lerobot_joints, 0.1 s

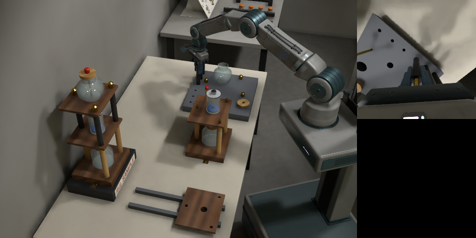R joints 57 63 -6 60 6 57 -78, 398 -583 86, 0 -1 -100, 26 -96 1, 21. Torso joints 533. Base. Camera 944 1205 1325, -18 -75 -64, -97 25 -2
{"j1.pos": 56.9, "j2.pos": 63.3, "j3.pos": -6.1, "j4.pos": 59.5, "j5.pos": 6.3, "j6.pos": 56.9, "j7.pos": -78.4, "grip.pos": 19, "t1.pos": 532.5, "forward.pos": 0.0, "left.pos": 0.0, "turn_left.pos": 0.0}

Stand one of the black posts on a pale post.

{"j1.pos": 56.9, "j2.pos": 62.7, "j3.pos": -6.1, "j4.pos": 59.6, "j5.pos": 6.3, "j6.pos": 57.4, "j7.pos": -78.4, "grip.pos": 11, "t1.pos": 532.6, "forward.pos": -0.1, "left.pos": 0.0, "turn_left.pos": 0.0}
